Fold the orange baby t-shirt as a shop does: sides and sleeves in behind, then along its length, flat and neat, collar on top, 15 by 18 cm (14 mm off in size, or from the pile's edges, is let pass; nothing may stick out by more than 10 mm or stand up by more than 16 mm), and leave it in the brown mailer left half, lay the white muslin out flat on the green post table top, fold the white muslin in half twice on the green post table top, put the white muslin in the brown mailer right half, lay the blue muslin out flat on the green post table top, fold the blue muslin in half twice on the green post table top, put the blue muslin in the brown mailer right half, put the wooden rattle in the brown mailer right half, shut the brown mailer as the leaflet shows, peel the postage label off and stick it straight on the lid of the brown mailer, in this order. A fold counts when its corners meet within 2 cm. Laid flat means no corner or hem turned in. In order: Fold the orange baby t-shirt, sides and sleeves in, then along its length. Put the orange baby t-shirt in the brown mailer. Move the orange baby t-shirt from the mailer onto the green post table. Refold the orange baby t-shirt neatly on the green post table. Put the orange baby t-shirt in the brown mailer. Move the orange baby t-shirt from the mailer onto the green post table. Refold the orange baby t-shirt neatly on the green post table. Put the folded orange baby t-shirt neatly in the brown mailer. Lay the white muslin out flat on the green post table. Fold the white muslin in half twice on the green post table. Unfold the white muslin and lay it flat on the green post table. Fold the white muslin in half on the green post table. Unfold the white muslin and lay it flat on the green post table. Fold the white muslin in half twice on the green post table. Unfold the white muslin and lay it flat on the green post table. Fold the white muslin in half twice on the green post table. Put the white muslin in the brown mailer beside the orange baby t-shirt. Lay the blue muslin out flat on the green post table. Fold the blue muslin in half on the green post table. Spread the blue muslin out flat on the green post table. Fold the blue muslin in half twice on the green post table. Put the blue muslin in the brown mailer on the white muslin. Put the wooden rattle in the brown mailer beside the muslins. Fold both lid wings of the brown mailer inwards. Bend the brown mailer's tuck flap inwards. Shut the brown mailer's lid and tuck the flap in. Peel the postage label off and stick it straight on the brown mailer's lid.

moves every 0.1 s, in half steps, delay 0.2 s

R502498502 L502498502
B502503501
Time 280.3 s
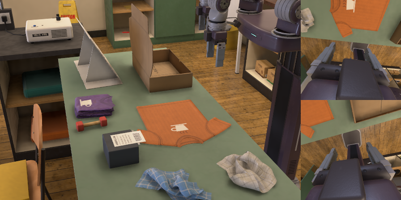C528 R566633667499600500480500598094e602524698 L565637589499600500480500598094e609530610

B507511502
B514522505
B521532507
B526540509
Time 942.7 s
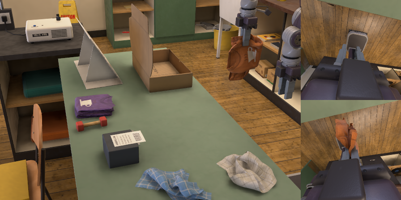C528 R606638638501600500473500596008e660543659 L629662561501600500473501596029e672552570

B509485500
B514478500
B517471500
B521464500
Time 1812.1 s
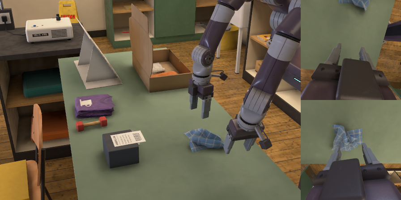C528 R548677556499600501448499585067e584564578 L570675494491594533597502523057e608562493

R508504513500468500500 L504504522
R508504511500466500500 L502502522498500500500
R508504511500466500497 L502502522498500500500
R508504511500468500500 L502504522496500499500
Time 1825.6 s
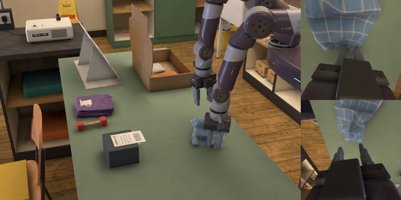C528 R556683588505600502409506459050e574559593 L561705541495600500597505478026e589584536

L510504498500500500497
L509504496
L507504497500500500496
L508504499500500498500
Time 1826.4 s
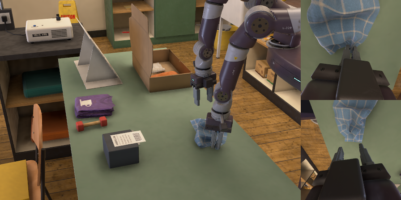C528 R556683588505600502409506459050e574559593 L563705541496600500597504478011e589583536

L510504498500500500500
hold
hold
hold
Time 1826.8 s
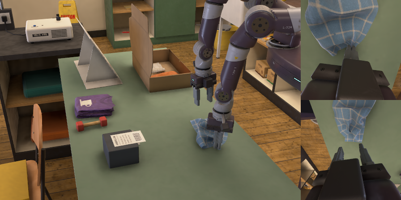C528 R556683588505600502409506459050e574559593 L564706541495600500597504478002e590583536

hold
hold
L506500499
L506498499
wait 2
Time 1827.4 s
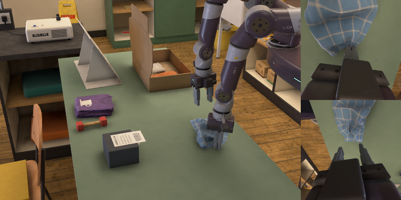C528 R556683588505600502409506459050e574559593 L565705540496600500597504478002e590583536

hold
R504498497500502500500 L503490493500496498500
L506482487500490498500
R505500493500502500500 L507480482500486498500
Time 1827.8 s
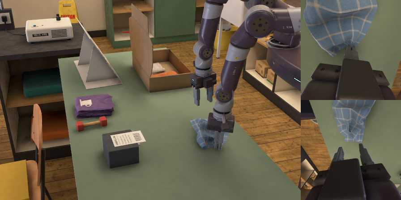C528 R557683588505600502409506460050e574559592 L565705540497600500598503479002e590582536

R506500491500504500500 L508480478499484496500
R508500488500504500500 L512482469500482498500
R510500486500504500500 L515484463500482500500
R513502483500504502500 L519486460500482500500
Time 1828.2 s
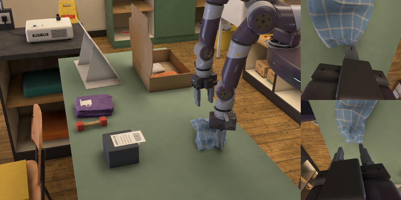C528 R557683586505600502408506462050e574560591 L567701535498600499600502491002e590578532

R515502481500506502500 L523488459500480500500
R512500479500506500500 L524490457500480500500
R514502479500504500500 L522490457500482500500
R514502479500504500500 L520492457500484500500
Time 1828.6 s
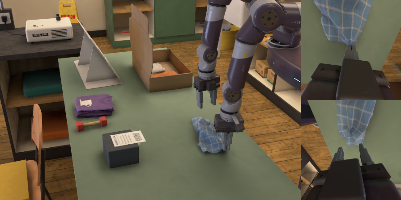C528 R560684582505600502406505466050e576560588 L571698525498600500600502506002e592574525

R514502479500504500500 L520496457500486498500
R514502477500504500500 L518498458498488498495
R516504475500506500500 L517496458498490500500
R516504475 L515496461500492500500
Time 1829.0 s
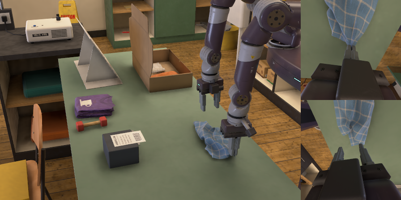C528 R563685576505600502405505469050e577560583 L575697516499600499599501517002e593573517

R514502477500504500500 L514496465500494500500
R509500484 L511498473500494500500
R508500488500502500500 L509498482
L504498491
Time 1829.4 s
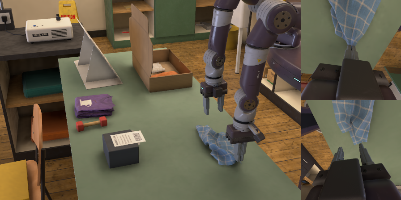C528 R565686571505600503404506472050e579561579 L578697508499600499597501522002e594572511

R502500500 L502498498498498500500
hold
L502498502500500500500
L502498502
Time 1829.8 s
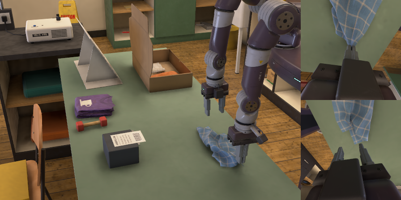C528 R565686571505600503404506472050e579562578 L578697506499600499597502524002e594572510

hold
hold
hold
R504498499500506500500
R506500497500514500500
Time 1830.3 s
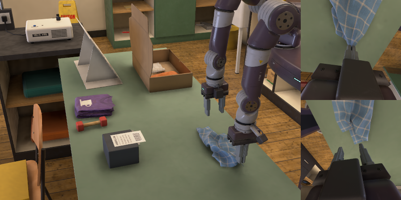C528 R565686571505600503404506472050e579562578 L578697506499600499597501523002e594572510

R507500495500520502500
R507502493500524502500
R508502490502528500500
R511502492502532500500
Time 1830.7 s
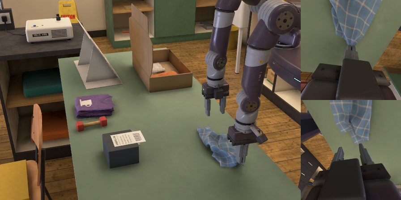C528 R566686570505600502401505484050e579562577 L578697507499600499597501523002e594572510

R511502492502532502500
R510500490502532502503
R510500490502532502500
R511502492500532502500
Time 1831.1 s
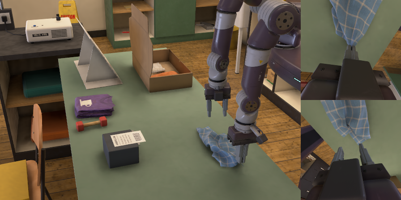C528 R568687567505600503400505508050e580562575 L578697507499600499597501523002e594572510

R511502492500532500500
R510502490502532500500
R508502490502530502500
R508502490502530502500
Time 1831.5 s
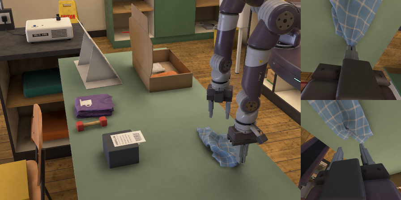C528 R570688565505600502406504533053e581563573 L578697507499600499597501523002e594572510

R506502491500532500500
R506502491500532500500
R507502493502532502500
R506502491502532502500
